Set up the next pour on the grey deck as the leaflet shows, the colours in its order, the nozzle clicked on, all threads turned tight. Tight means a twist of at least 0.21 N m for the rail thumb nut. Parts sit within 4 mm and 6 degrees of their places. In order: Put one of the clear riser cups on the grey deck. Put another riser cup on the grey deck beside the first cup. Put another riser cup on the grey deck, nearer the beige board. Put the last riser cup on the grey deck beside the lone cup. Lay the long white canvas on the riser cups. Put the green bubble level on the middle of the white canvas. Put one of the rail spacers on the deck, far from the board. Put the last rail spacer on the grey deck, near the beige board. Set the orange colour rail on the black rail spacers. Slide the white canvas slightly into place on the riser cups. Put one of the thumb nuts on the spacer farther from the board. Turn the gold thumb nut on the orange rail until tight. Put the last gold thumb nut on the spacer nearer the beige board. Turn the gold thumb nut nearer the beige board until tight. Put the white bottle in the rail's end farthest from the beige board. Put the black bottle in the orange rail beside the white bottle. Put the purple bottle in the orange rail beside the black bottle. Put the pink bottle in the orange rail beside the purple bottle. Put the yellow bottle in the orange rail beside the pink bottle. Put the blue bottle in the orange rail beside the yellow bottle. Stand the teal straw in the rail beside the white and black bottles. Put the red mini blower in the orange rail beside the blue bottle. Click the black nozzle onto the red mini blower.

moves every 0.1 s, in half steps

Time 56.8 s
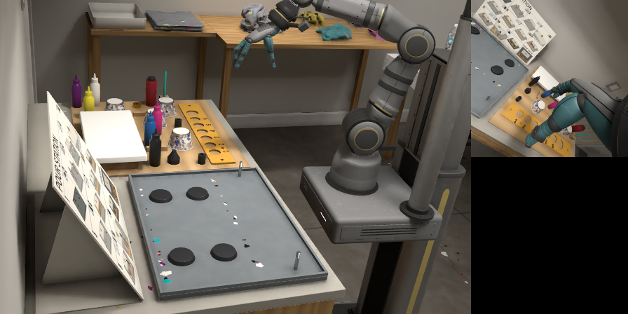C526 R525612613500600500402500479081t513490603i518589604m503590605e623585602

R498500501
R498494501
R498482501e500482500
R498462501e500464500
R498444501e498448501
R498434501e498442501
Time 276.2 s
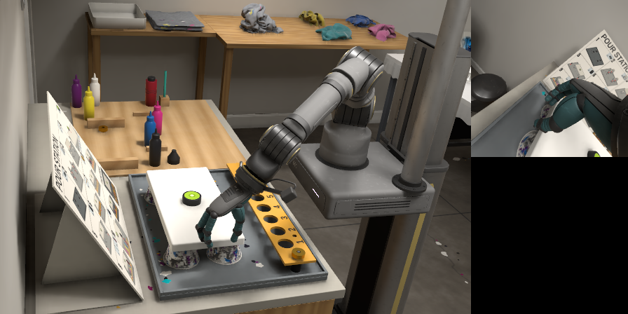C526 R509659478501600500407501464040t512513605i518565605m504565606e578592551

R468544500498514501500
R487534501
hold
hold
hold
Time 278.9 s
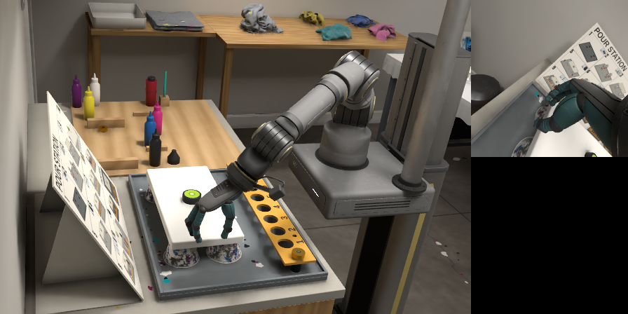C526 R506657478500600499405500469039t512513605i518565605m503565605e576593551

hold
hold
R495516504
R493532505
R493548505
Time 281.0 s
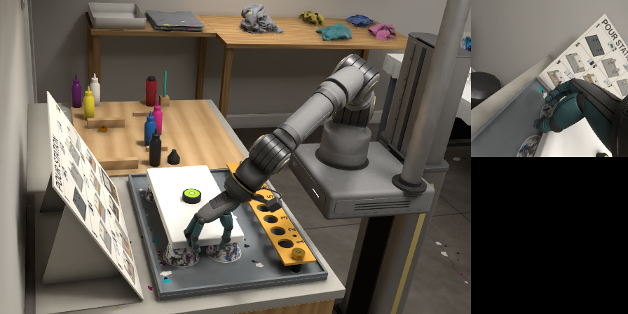C526 R506664479500600500405500470039t512513605i518565605m504565605e576595550

R500446500m499501501
R501454502
hold
hold
R498496501
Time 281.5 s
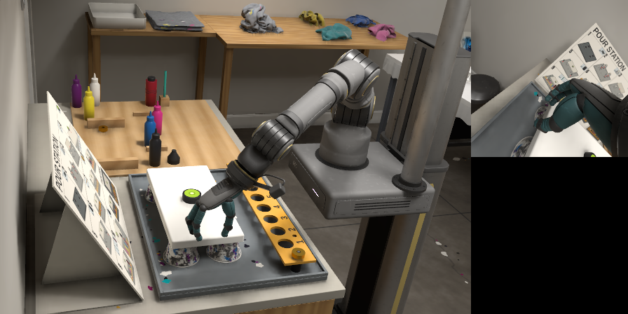C526 R506657479500600499405500469040t512513605i518565605m503566606e576593551

hold
hold
R480492525t500499500i500501500m500501500
R459484548500498500500
R435476575
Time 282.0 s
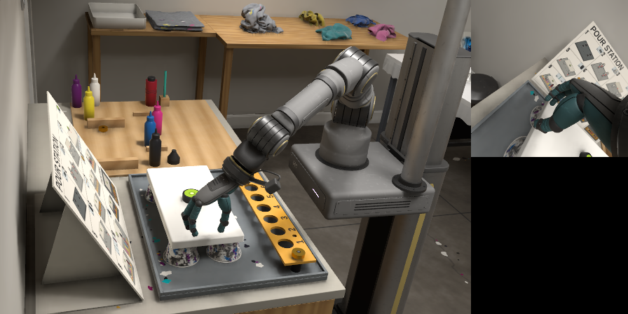C526 R502655483500600499405500469041t512513605i518566605m503566606e576591552

R421472589500496500500
R416470598
R415470600500496500500
R413470601500496500500
R413472601
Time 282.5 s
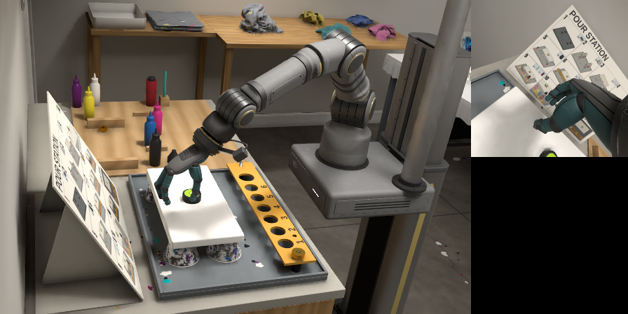C526 R486650501500600499406500467041t512513605i518566605m503566606e569585561

R418474597500496500500
R427476587
R447482562
R469490536
hold
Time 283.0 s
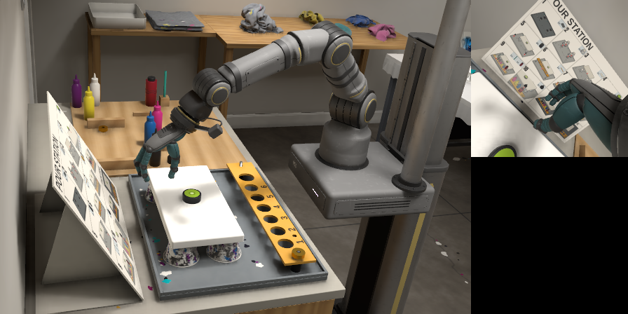C526 R475647514500600499406500465041t512513605i518566605m503566606e562583568

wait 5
R501500502
hold
R501500502
hold
hold
B500498500
B500490500
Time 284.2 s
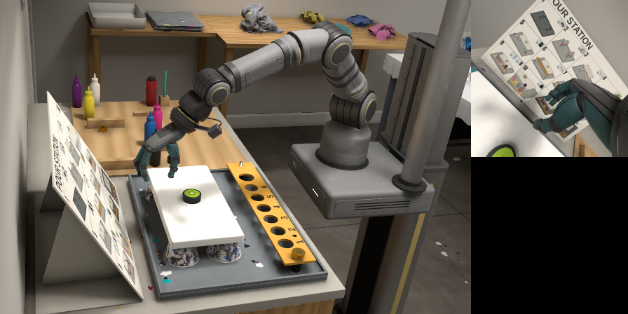C526 R475647515500600500406500465041t512513605i518566605m503566606e562582569

B500479500
R498498505500500500500 B501467500
B501457500
B501448500
B501440500
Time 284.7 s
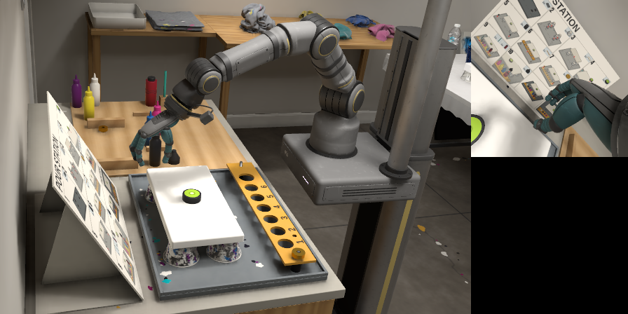C526 R469647533500600500406500465041t512513605i518566605m503566606e557582585

B501434500
B501429501
B501427501
B501427500
B501429500
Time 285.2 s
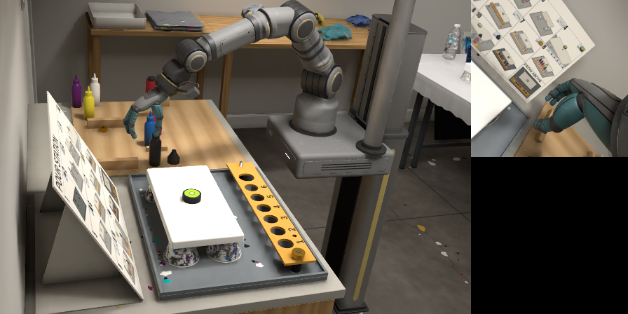C526 R459647568500600500406500465041t512513605i518566605m503566606e548583618

B501433500
B501438500
B501445500
B501454500
B501465500
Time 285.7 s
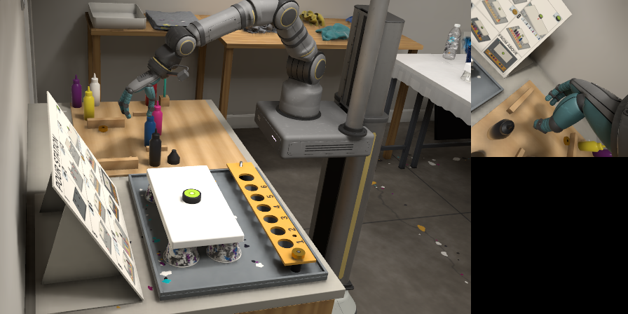C526 R451647595500600500406500465041t512513605i518566605m503566606e539583647

B501476500
B500488500
hold
hold
hold
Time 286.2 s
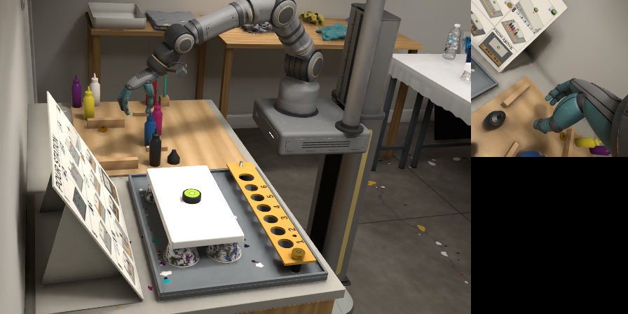C526 R450647598500600500406500465041t512513605i518566605m503566606e537583653

hold
R480508525
R461518548500498500500
R439530574
R427538587500496500500
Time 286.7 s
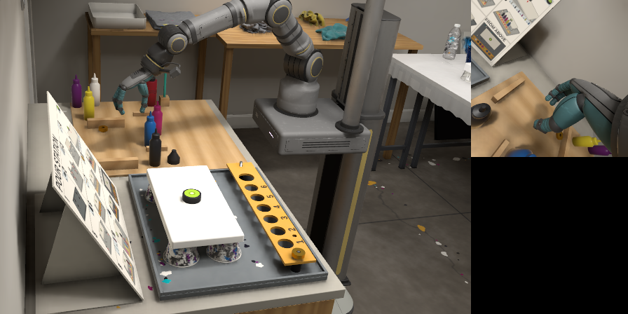C526 R445650605500600500407500464041t512512605i518566605m503566606e535583655

R421542594500496500500
R418542597500496500500
R419544599500496500500
R419544599
R419546599498496501500
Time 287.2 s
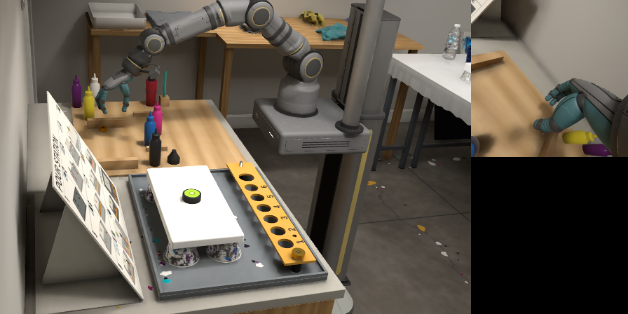C526 R429658623500600500408501462041t512512605i518566605m503567606e523588662

R423548593
R439552574
R462554550500498500500
R480542525
hold
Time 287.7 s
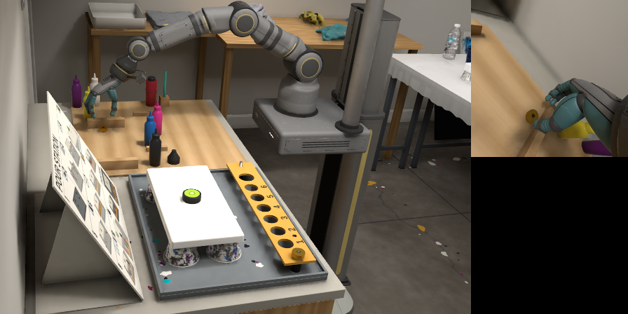C526 R419668635501600500408501460041t512512605i518566605m503567606e514596669

hold
hold
hold
R501520502
R503540503
R503558503
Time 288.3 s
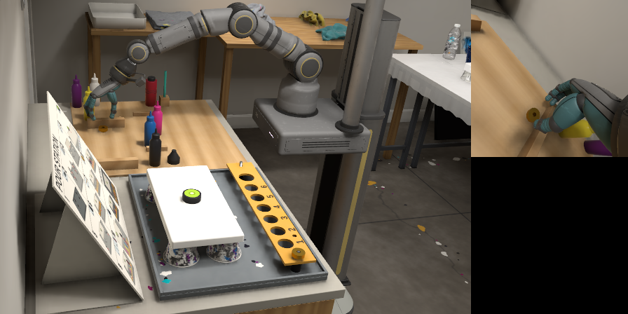C526 R419671635500600500408500460041t512512605i518566605m503567606e513598669

R503560503
R503544501499500503500
hold
hold
R501500502500500500500
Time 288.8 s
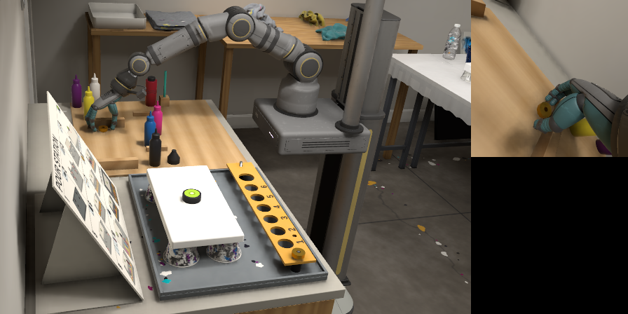C526 R420679635499600500408499460041t512512605i518566605m503567606e511600669

hold
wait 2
Rt500504500i500497500m500496500
Rt500506500i500495500m500494500
Ri500495500m500494500
Rt500506500i500494500m500494500
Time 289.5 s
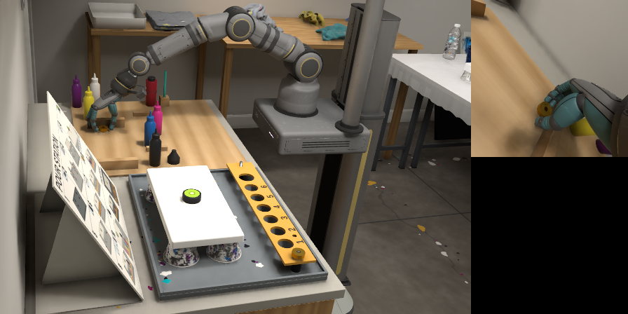C526 R420679635500600500408500460031t512518605i518561605m503561606e511600669

Rt500506500i500495500m500494500
Rt500506500i500494500m500494500
Rt500506500i500494500m500494500
Rt500502499i500498499m500498499
Rt501508498i500496499m500498499
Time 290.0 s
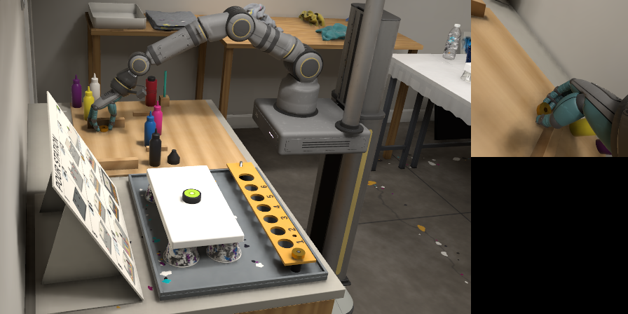C526 R420679635500600500408500460023t512521605i518557606m503555606e511600669

Rt501513496i500493498m501497498
R498494501t502516495i499491497m501495498
R498468501t501515496
R500436500i499490497m500494498
R502398499
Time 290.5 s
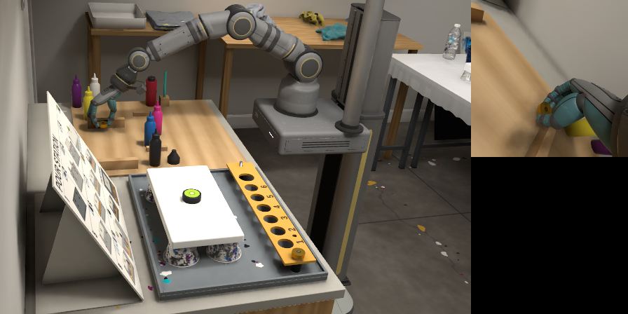C526 R419674635500600500408500460021t513523605i518557605m503555606e512599669

R509372496500496500500
R523360489500488500500
R541362479500476500500
R565394468500464500500
R581428459500454500500
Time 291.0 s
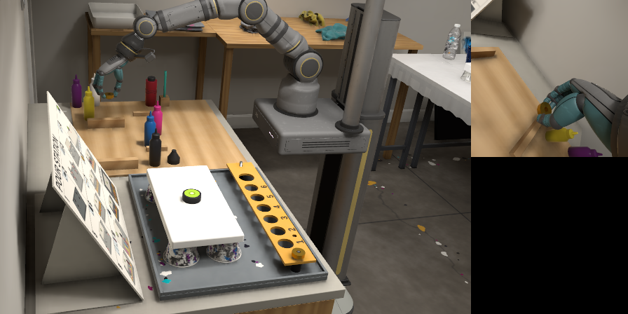C526 R426649632499600500414499449021t512523605i518556605m503555605e519588672

R591464453499450498500
R595484452499446498500
R597496451499446498500
R598500448500446500500
R598502448500446500500
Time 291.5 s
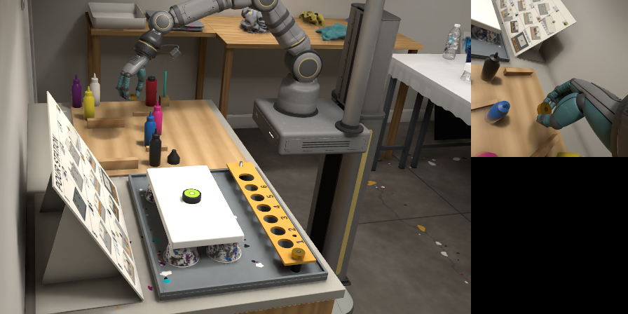C526 R444646622499600500437499423021t512523605i518556605m503555605e527579677

R596502449500446500500
R596504449499446498500
R597502451499446498500
R597502451501446497500
R597500451500446500500
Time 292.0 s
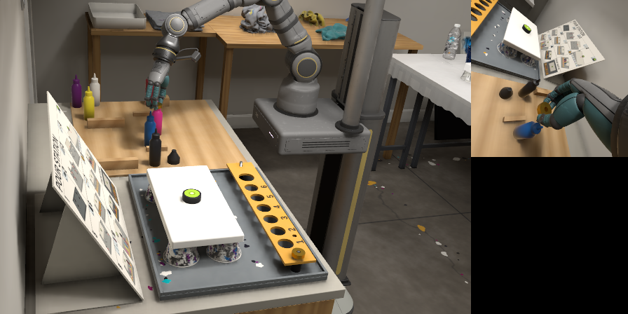C526 R463647612499600500468500405021t512523605i518556605m503555605e531576679

R596502449500446500500
R594502450500446500500
R594502450499446498500
R595502452501446497500
R597500451499446498500
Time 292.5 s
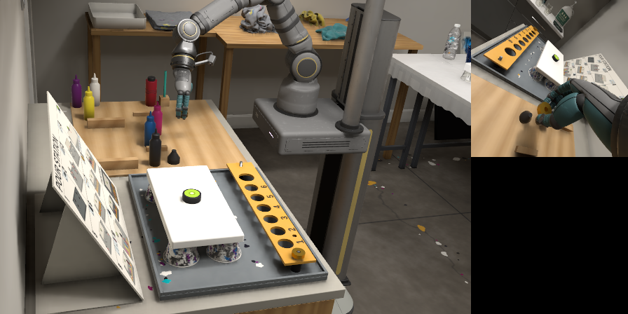C526 R482648602500600500504500400021t512523605i518556605m503555605e533575678

R597500451499446498500
R596500449500446500500
R596502449500446500500
R594502450500446500500e499508470
R597502451499446498500
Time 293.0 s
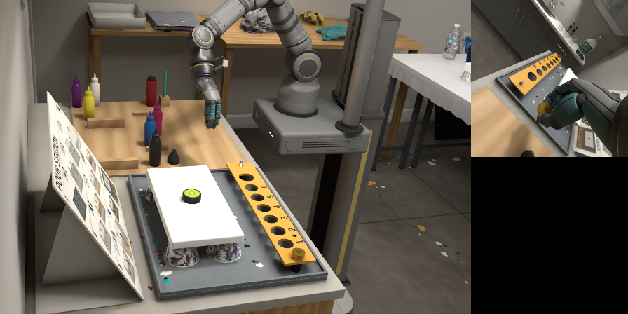C526 R501648592499600500539500408021t512523605i518556605m503555605e532576675

R595500452499446498500
R595504452500446500500
R589524454500450500500
R578550458500456500500
R555570472499470498500
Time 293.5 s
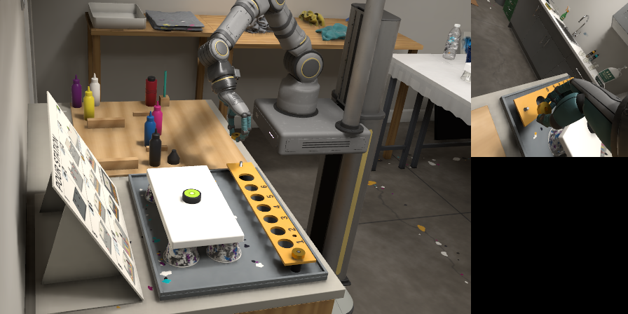C526 R518653583500600500568500426021t512523605i518556605m503555605e531579668

R531576486499482498500
R513556495
R503532501
hold
R499502503
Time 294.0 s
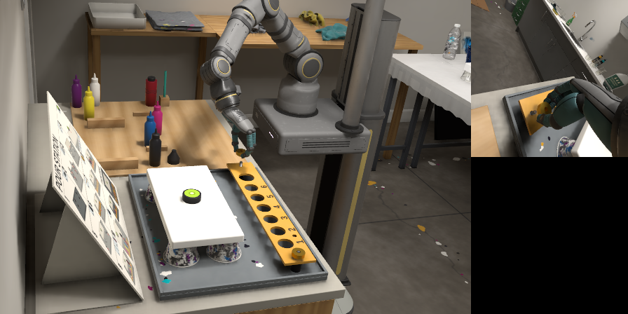C526 R521661582500600500572500430021t512523605i518556605m503555605e527583664

hold
hold
R501502504
R504508505
R504514505
R501518504
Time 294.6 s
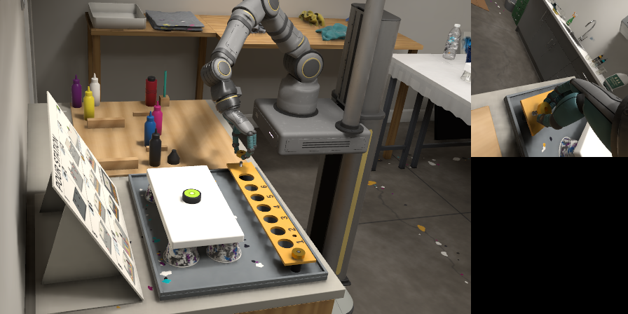C526 R521663582500600500572499430021t512523605i518556605m503555605e527583664

R500520504
R499522503
R499520503
R501518502
R501514502
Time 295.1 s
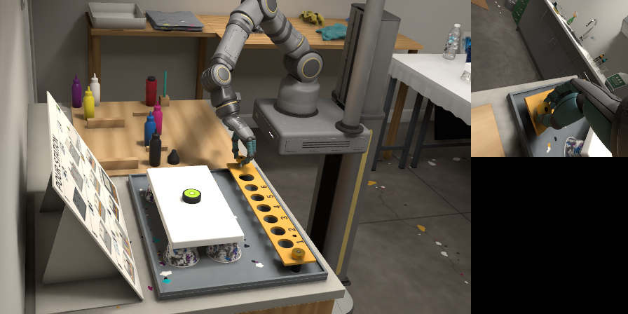C526 R522667582500600500572499430021t512523605i518556605m503555605e526585664

R499512503
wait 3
Rt501507498i500495499m500497499
Rt500499500i500499500m500499500
Ri500501500m500501500
Rt500498500i500502500m500502500
Rt500498500i500502500m500502500
Rt500497500i500502500m500503500
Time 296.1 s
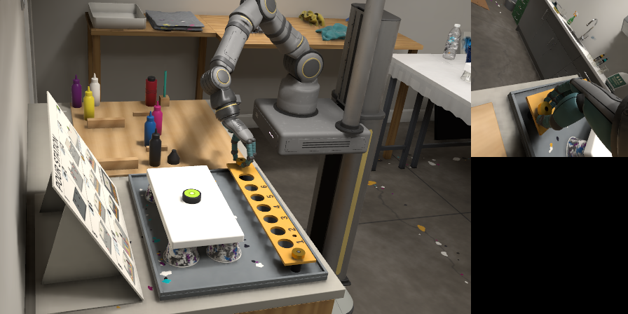C526 R521668582500600500572499430026t512520605i518559606m503558606e525585664

Rt500492500i500508500m500509500
Rt501488500i500513500m501514499
Rt501485500i500515500m501515500
Ri500509500m500510500
Rm500505500
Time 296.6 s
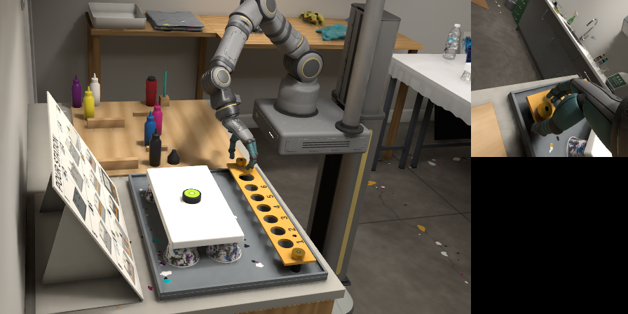C526 R521668582500600500572499430057t513505605i518575606m503574606e525585664

hold
R508500493
R522504479
R533504474
R538504483
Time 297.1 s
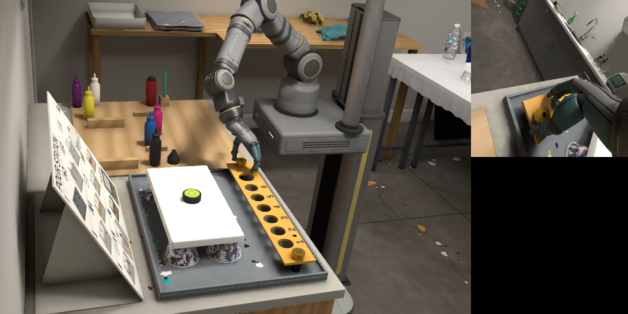C526 R525669579500600500572500430060t513503605i518575606m503576606e526586662

R538502493
R537500496
R534498489
R529498480t501506501
R519498471t500509501
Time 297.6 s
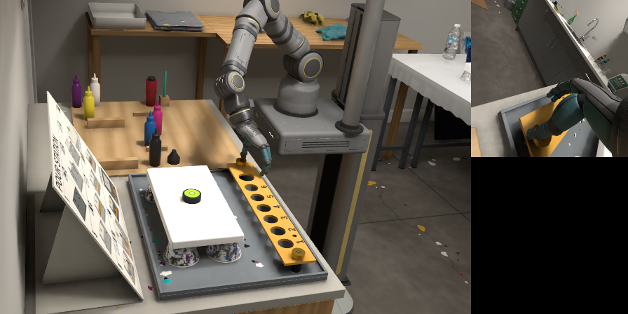C526 R531669578500600500571500430067t517497604i518575606m503576606e527585661

R504498466t497510501
R491498467t494510501
R476500473t492508500
R466500485t490503499
R463500499t492499499
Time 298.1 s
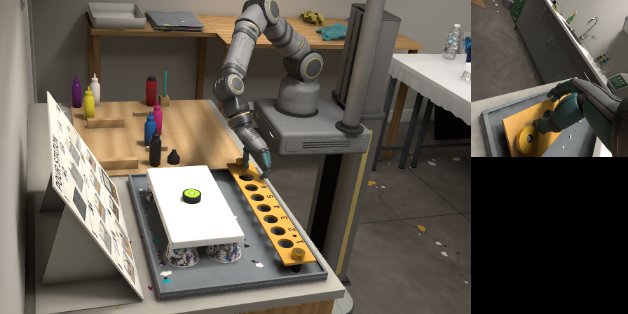C526 R529669572500600500571500430051t513512605i518575606m503576606e527588657

R466500511t493495499
R470500523t496492499
R480500531t499490500
R492500535t502489500
R507498534t504490500
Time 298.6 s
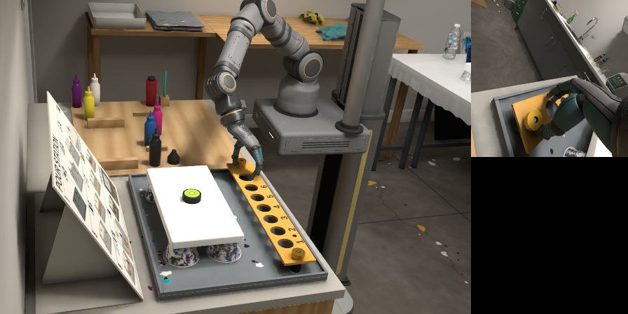C526 R525669576500600499572499430059t505504604i518575606m503576606e526588659

R520500529t506493500
R527498519t508496500
R533498506t509500501
R532498494t509502501
R529498480t507505501
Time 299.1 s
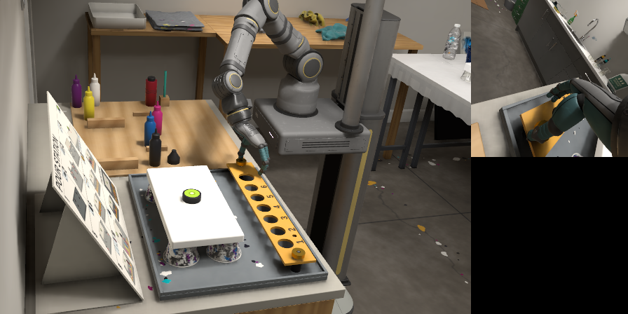C526 R530669578500600500572500430068t515495604i518575606m503576606e527585661

R518498474t504507501
R505498468t500508501
R493498471t497509501
R479498474t495508500
R468500485t491506500
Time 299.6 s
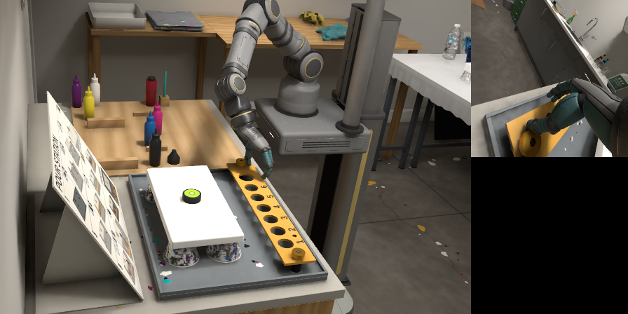C526 R531669573501600500571499430056t522507604i518575606m503576606e527587657

R462500496t489502500
R463502510t490497500
R468502521t490492500
R478502532t493489499
R491502538t497486499
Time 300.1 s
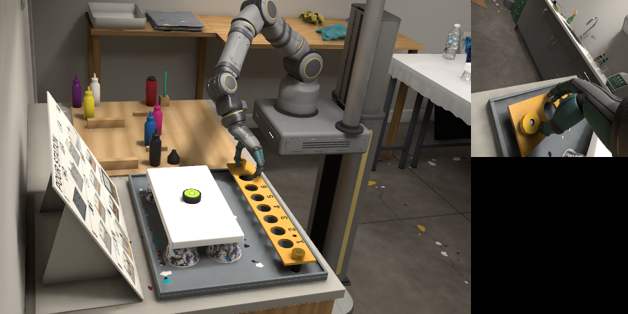C526 R525669575500600500572500430054t506510604i518575606m503576606e526588658

R505500535500500500500t502487499
R518500529t505489500
R526498518t508494501
R533498506t509498501
R532498494t509501501
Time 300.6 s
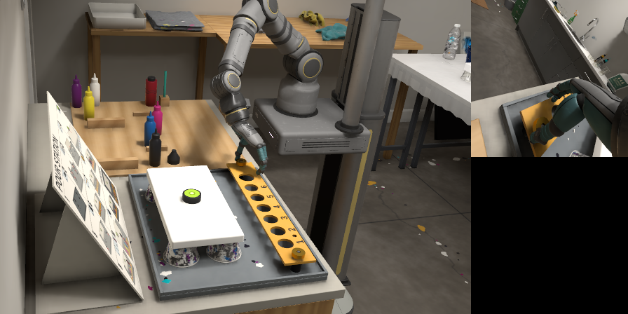C526 R528669579500600500571500430069t510495604i518575606m503576606e527585661

R528498483t507505501
R518498474t504507501
R505498468t500509501
R492500469t497509501
R479500474t495509500
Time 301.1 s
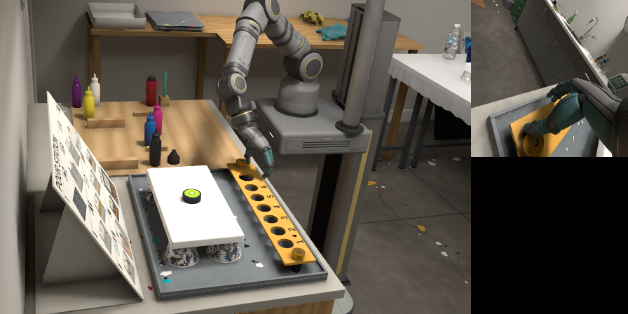C526 R532669574501600500571500430063t524500604i518575606m503576606e527587658

R467500483t493508500
R461500494t489504500
R461502509t489499500
R468502523t487494500
R476502533t488490500
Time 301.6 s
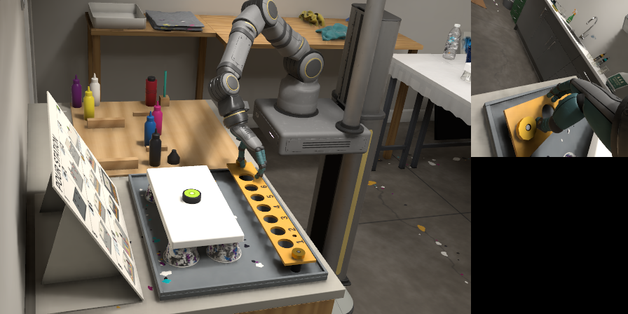C526 R526669573500600500571500430047t510516604i518575606m503576606e526589657

R489502537t492485500
R503502535t499484500
R518500529t502487500
R527500519t505492500
R533498506t508496500
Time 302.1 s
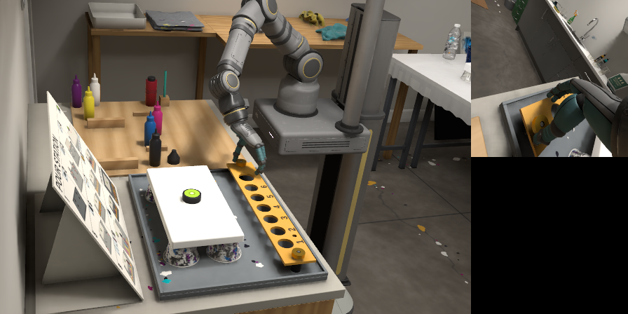C526 R528669579500600500572500430068t504496603i518575606m503576606e526586661

R529498493t510501501
R527498481t510504501
R519498473t507507501
R505498468t502509501
R495500472t498509501
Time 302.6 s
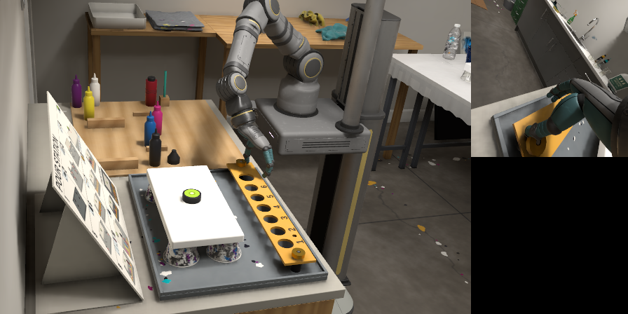C526 R532669575500600500571500430065t521498604i518575606m503576606e527586659

Rt495508500
Rt491507500
Rt492503500
Rt491500500
R494498500t491498500
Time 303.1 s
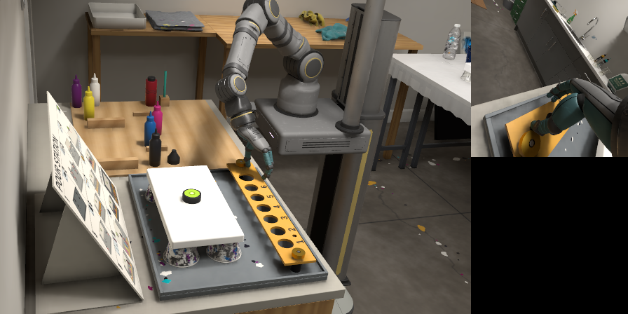C526 R531669573500600500571500430055t515508604i518575606m503576606e527587657

hold
Rt493496500
Rt495495500
Rt496494499
Rt497493499
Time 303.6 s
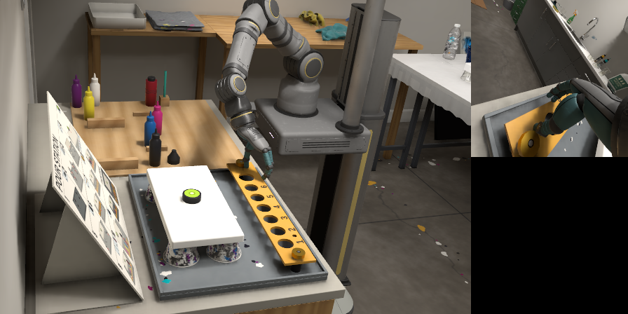C526 R531669573500600500571500430056t510508605i518575606m503576606e527587657

Rt498492499
Rt498492499
R487498499t499491499
R476498494t499490499
R466498496t500489499
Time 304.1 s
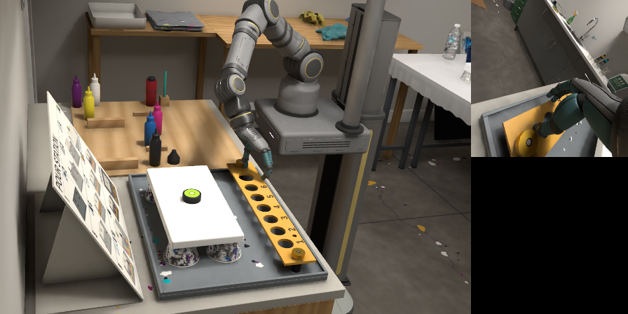C526 R530669572501600500572499430057t511507605i518575606m503576606e527588657

R461500505
R464500518t500488499
R472500528
R485500534t504490499
R499500535t506493499
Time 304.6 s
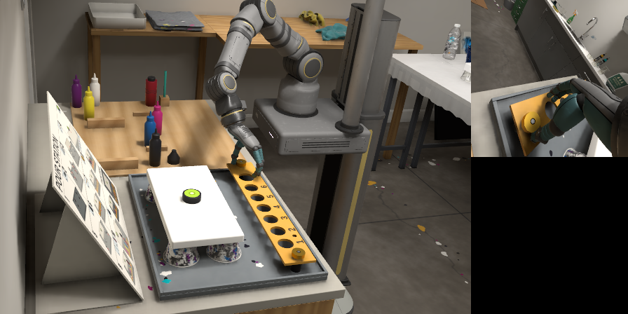C526 R525669575500600500572500430067t509496604i518575606m503576606e525588659

R501498534t507498500
R495500532t503505501
R482498531t500507501
R472500528t499507501
R472500522
